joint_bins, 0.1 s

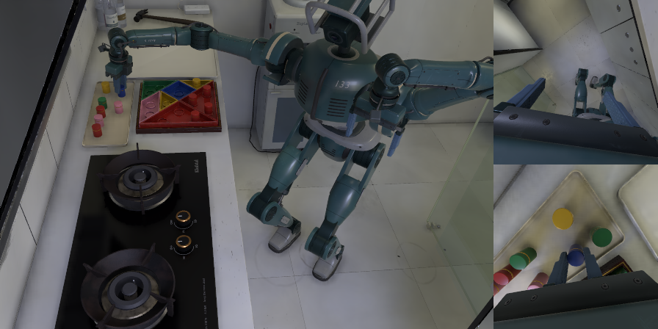R joints 73 82 -66 52 -100 91 -137, 366 -720 40, 3 -9 -100, -96 -29 0, 29. L joints -9 134 41 109 -40 96 -138, 329 256 294, 0 0 -100, 0 -100 0, 110. Torso joints 261. Base. Camera 1269 536 1021, -61 -43 -67, -62 78 6

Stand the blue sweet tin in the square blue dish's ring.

133 127 130 128 124 134 127 60 128 128 128 128 128 128 128 255 128 128 128 128
